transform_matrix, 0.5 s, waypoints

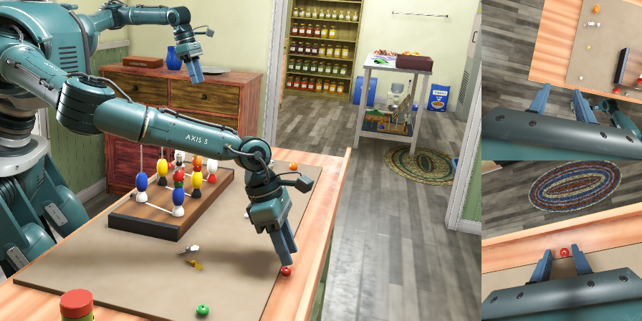R 640 -455 49, 40 -14 -91, -34 -94 0, 37. L 435 332 240, 33 -11 -94, -34 -94 0, 44. Base. Camera 476 -1239 508, 7 94 -33, 100 -6 6
right matrix: 0.852 -0.342 0.397 0.640 -0.312 -0.940 -0.141 -0.455 0.421 -0.003 -0.907 0.049; gripper: 0.037
left matrix: 0.882 -0.340 0.327 0.435 -0.320 -0.940 -0.114 0.332 0.346 -0.004 -0.938 0.240; gripper: 0.044
base: 0.000 0.000 0.000

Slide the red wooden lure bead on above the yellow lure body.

right matrix: 0.851 -0.342 0.399 0.640 -0.311 -0.940 -0.142 -0.457 0.423 -0.004 -0.906 0.017
